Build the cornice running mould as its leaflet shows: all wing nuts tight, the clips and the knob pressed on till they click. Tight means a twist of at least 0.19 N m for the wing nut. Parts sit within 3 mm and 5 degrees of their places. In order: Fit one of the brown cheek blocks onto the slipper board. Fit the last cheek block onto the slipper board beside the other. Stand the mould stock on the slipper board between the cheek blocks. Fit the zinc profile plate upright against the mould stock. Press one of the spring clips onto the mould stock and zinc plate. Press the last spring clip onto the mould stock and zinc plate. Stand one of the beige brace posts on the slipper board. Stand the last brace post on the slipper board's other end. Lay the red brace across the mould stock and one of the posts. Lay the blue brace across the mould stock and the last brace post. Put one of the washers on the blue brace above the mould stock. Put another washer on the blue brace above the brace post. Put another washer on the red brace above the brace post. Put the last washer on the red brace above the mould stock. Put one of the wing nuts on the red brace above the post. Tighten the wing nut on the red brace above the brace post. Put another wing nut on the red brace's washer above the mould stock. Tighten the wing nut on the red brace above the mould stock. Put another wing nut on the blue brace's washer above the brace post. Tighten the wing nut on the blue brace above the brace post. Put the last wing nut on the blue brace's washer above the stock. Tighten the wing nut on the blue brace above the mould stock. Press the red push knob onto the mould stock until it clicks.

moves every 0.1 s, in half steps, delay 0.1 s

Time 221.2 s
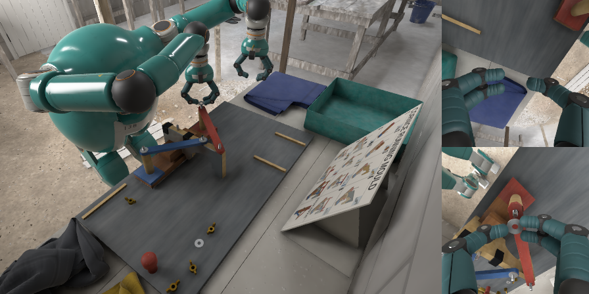C542 R479633453500600500599500516015t500482630i512514631m488514631e450581385 L526622475500600500404500526028t500524629i512478631m488478631e514577547

R497510516
R500508506
R500508500
R500510500
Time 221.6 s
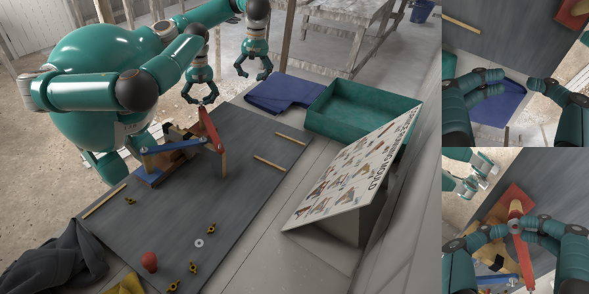C542 R479635455500600500599500516015t500482630i512514631m488514631e451582387 L526622475500600500404500526028t500524629i512478631m488478631e514577547

R500514500
R500516500
R500516500
R500516500
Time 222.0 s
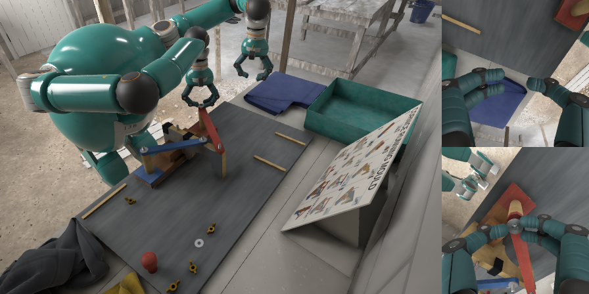C542 R479638455500600500599500516015t500482630i512514631m488514631e451584386 L526622475500600500404500526028t500524629i512478631m488478631e514577547

R500510500
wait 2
Rt500502499i500498499m500499500
Rt500500501i500499500m500499500
Rt500498500i500502500m500502500
Rt500497500i500503500m500503500
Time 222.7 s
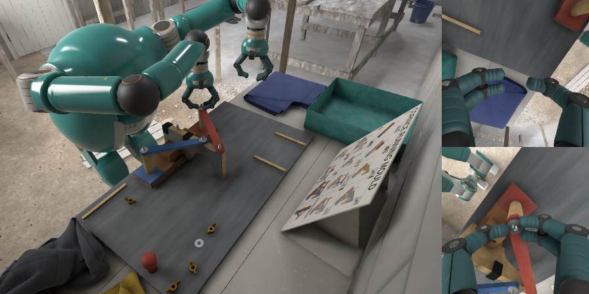C542 R479639455500600500599500516015t500482630i512514631m488514631e451584386 L526622475500600500404500526028t500524629i512478631m488478631e514577547

Rt500495500i500505500m500505500
Rt500495500i500508500m500508500
Rt500497500i500509500m500508500
Rm500507500
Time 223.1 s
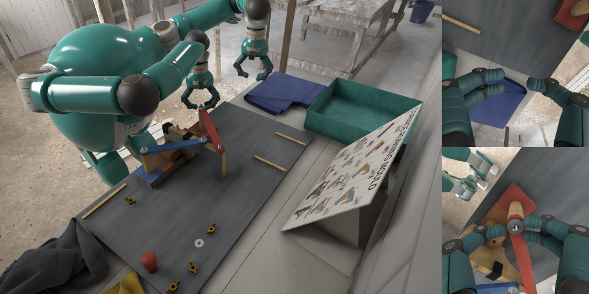C542 R479640455500600500599500516027t500477630i512521631m488520630e451584386 L526622475500600500404500526028t500524629i512478631m488478631e514577547

Ri500502500
Ri500499500m500500501
Rt500501500m500498500
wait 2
R500480497
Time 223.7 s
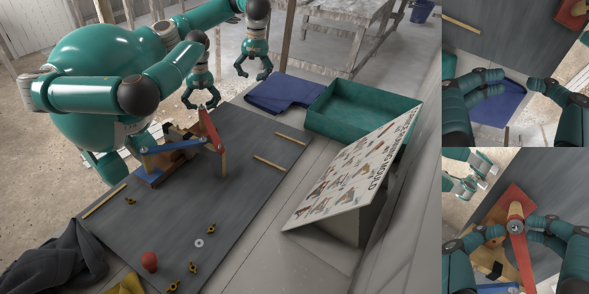C542 R479640455500600500599500516028t500477630i512522630m488522631e451584386 L526622475500600500404500526028t500524629i512478631m488478631e514577547

R499462489500504500500
R502460457500512500500
R503470424500522500500
R503480403500528500500
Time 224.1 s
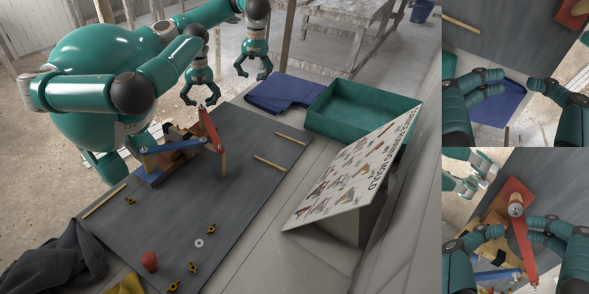C542 R479632446500600500600500507028t500477630i512522630m488522631e447581379 L526622475500600500404500526028t500524629i512478631m488478631e514577547

R503486398500530500500
R504488393500532500500
R504492393499532502500e448492435
R504500393499530502500
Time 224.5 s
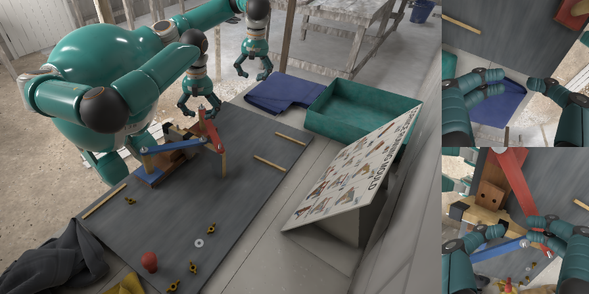C542 R480629423500600500599500483028t500477630i512522630m488522631e436580363 L526622475500600500404500526028t500524629i512478631m488478631e514577547

R504508393500530500500
R502520395500530500500
R503530398499530502500
R503536400499530502500
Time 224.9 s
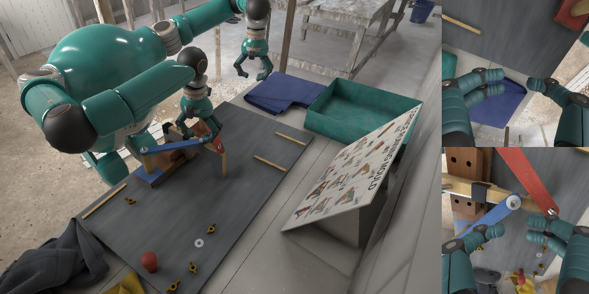C542 R480633400500600501592500461028t500477630i512522630m488522631e424583352 L526622475500600500404500526028t500524629i512478631m488478631e514577547

R503538400498530499500
R503538400498530499500
R504538399500528500500
R503540400499528502500e467514480
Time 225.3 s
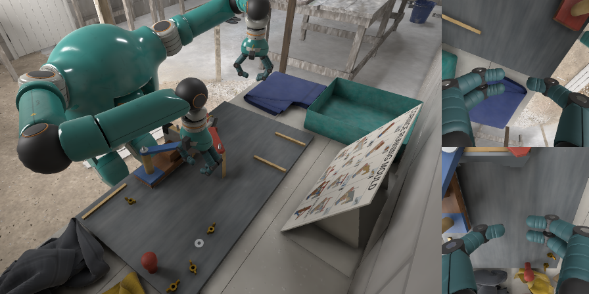C542 R481642378500600501581500441028t500477630i512522630m488522631e415588345 L526622475500600500404500526028t500524629i512478631m488478631e514577547

R503540400497530500500e472512484
R503538400498530499500e473516485
R500540401500528500500e475520487
R503538406498526499500e484518491
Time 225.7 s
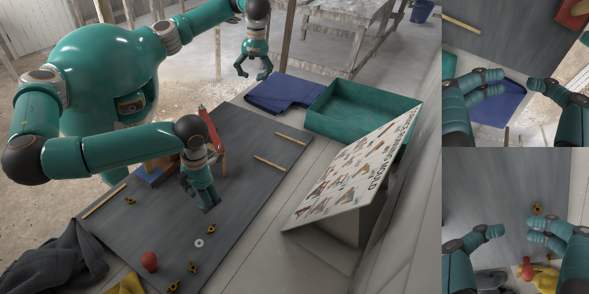C542 R482650356500600501566501425028t500477630i512522630m488522631e409592341 L526622475500600500404500526028t500524629i512478631m488478631e514577547

R503536416498526499500
R502536444498518499500
R500538472
R501524490500502500500
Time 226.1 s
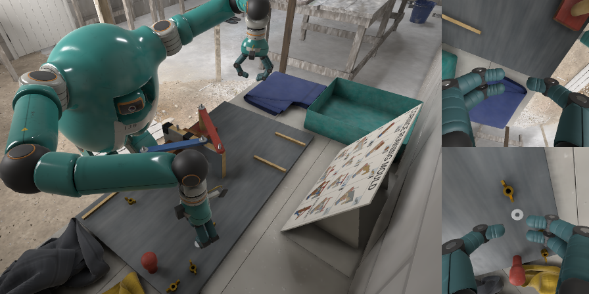C542 R482658343500600500556500417028t500477630i512522630m488522631e408596341 L526622475500600500404500526028t500524629i512478631m488478631e514577547

hold
hold
R497512503t500498500i500501500m500501500
R497528503
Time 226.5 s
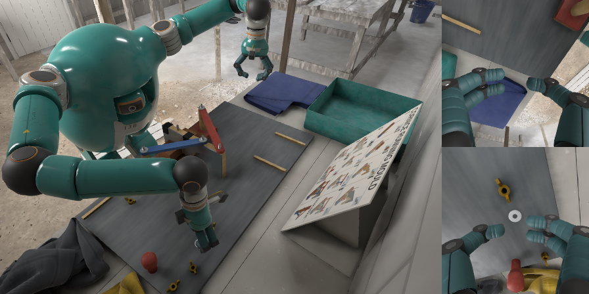C542 R482660343500600500555500417028t500477630i512522630m488522631e408597341 L526622475500600500404500526028t500524629i512478631m488478631e514577547

R499536502
R500532500i500501500
R500526500
R499520502
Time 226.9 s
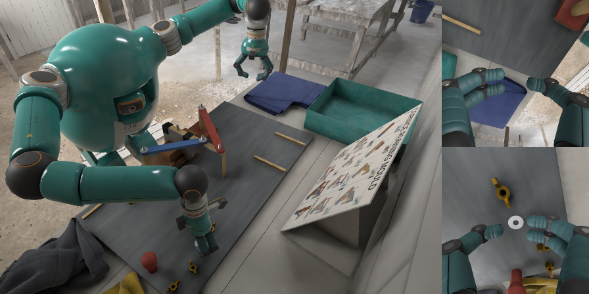C542 R482667343500600500555500417031t500475630i512523631m488523631e408600341 L526622475500600500404500526028t500524629i512478631m488478631e514577547

R500514500
R500510500
R500506500
hold
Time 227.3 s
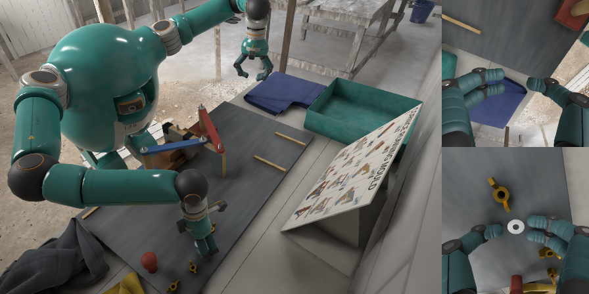C542 R482669343500600500555500417031t500475630i512523630m488523630e408601341 L526622475500600500404500526028t500524629i512478631m488478631e514577547

hold
Rt500505500i500495500m500495500
hold
Rt500505500
Rt500503500i500495500m500495500
Ri500496500m500496500
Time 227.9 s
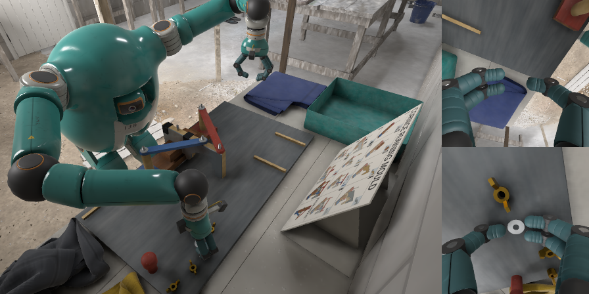C542 R482669343500600500555500417022t500479629i512519630m488519630e408601341 L526622475500600500404500526028t500524629i512478631m488478631e514577547

R500504500t500503500i500496500m500495500
Rt500503500i500496500m500496500
R500504500t500504500i500496500m500496500
Rt500504500i500496500m500496500
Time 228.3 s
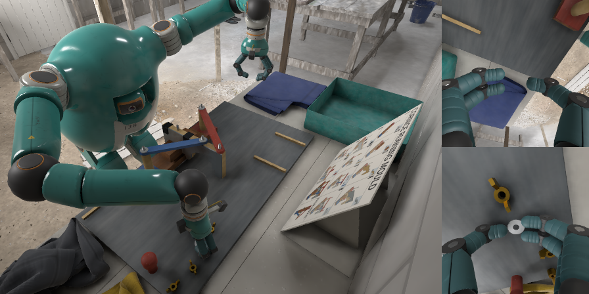C542 R482669343500600500555500417016t500481629i512515630m488514630e408601341 L526622475500600500404500526028t500524629i512478631m488478631e514577547

Rt500504500i500496500m500496500
Rt500501499i500499499m500499499
Rt500503498i500498499m500498499
Rm500498498
Rt500504498i500497499m500497499
hold
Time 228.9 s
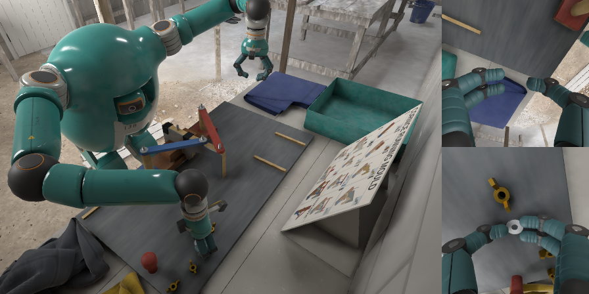C542 R482669343500600500555500417014t500482629i512514630m488513630e408601341 L526622475500600500404500526028t500524629i512478631m488478631e514577547

hold
R500498500
R500490500
R500484500
R500478500
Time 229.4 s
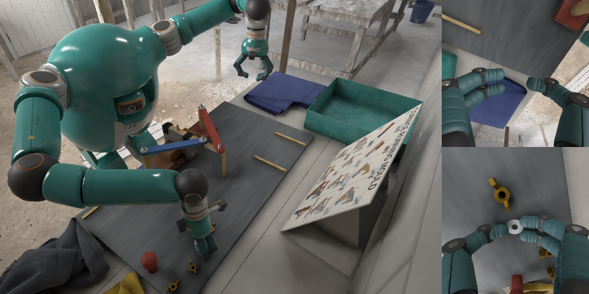C542 R482668343500600500555500417014t500482629i512514631m488513631e408600341 L526622475500600500404500526028t500524629i512478631m488478631e514577547

R502470507
R504460517500498500500
R507454538500492500500
R512452560500488500500
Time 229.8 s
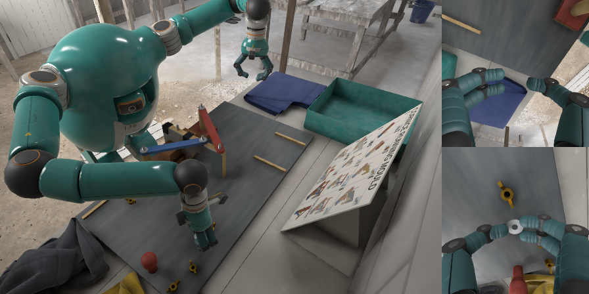C542 R482661346500600500556500417014t500482629i512514631m488513631e408597341 L526622475500600500404500526028t500524629i512478631m488478631e514577547

R515452575499486502500
R519450584500486500500
R519450586500486500500e531474519
R517452585502484501500e538468524
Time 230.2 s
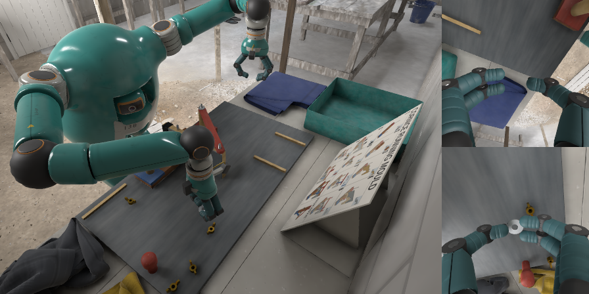C542 R486650363501600500565500424014t500482629i512514631m488513631e415592344 L526622475500600500404500526028t500524629i512478631m488478631e514577547

R519452584502484501500e542474528
R519450584500484500500e542474530
R517452585500484500500e541478532
R517450585500484500500e544476537
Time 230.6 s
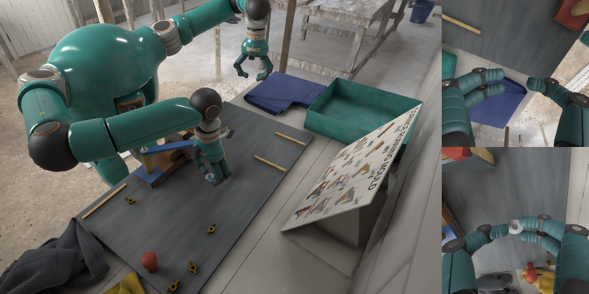C542 R490639381500600500574500432014t500482629i512514631m488513631e424586351 L526622475500600500404500526028t500524629i512478631m488478631e514577547

R515456581502486501500e542480538
R515466573502488501500e539482538
R512490552500490500500
R507510529501494498500
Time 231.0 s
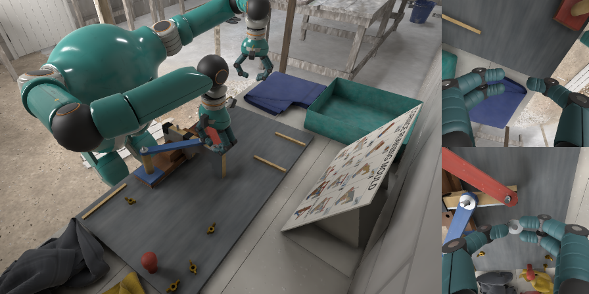C542 R493630398500600500580500440014t500482629i512514631m488513631e432582358 L526622475500600500404500526028t500524629i512478631m488478631e514577547

R502514513
hold
R500502500
hold
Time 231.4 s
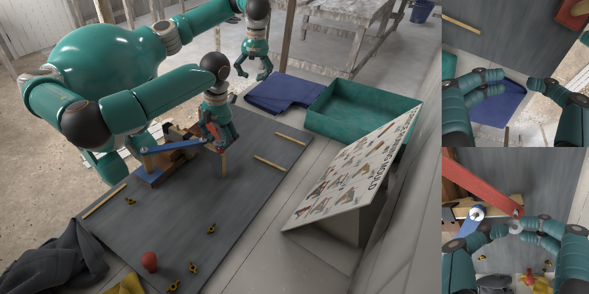C542 R494633401500600500581500442014t500482629i512514631m488513631e432583359 L526622475500600500404500526028t500524629i512478631m488478631e514577547

hold
hold
hold
R500500497
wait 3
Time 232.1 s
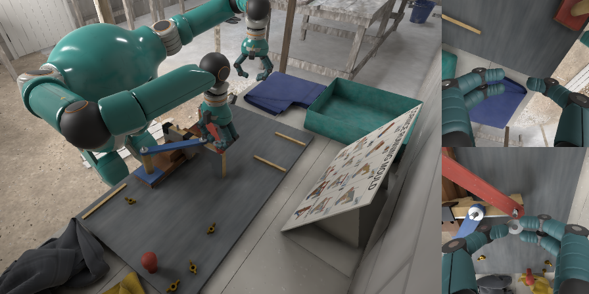C542 R494633400500600500581500442014t500482629i512514631m488513631e432583359 L526622475500600500404500526028t500524629i512478631m488478631e514577547

R507504511
R513508519
R511508515
R505506504
